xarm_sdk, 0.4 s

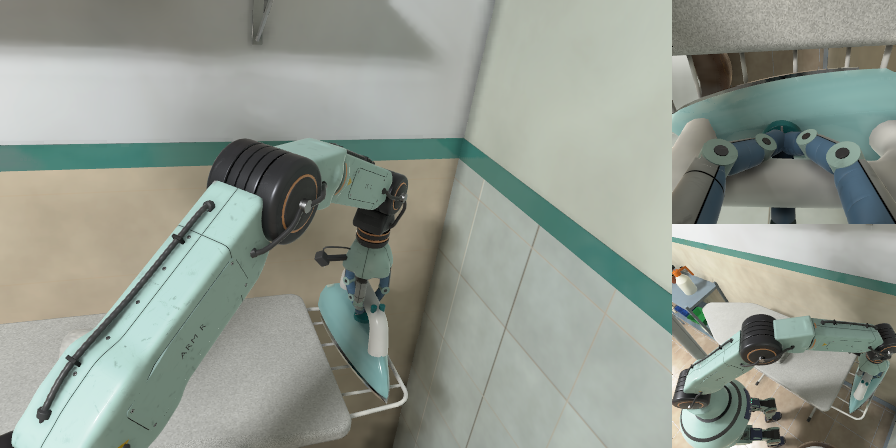R 622 -34 964, 0 1 -100, 98 21 0, 0, tips 0 -6 145, 3 3 145, -7 3 144. Camera -178 -323 1614, 79 36 -49, 46 -88 10
arm.set_servo_cartesian([621.5, -34.2, 964.4, 179.8, -0.6, 102.4])
arm.set_gripper_position(0)
arm.move_thumb(0.0, -6.0, 145.4)
arm.move_index(3.1, 3.0, 144.5)
arm.move_middle(-6.9, 3.0, 144.3)

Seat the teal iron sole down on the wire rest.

arm.set_servo_cartesian([620.8, -33.7, 964.7, 179.9, 0.0, 102.4])
arm.set_gripper_position(159)
arm.move_thumb(0.0, 11.0, 132.4)
arm.move_index(-19.0, -11.0, 123.5)
arm.move_middle(17.0, -10.0, 124.3)
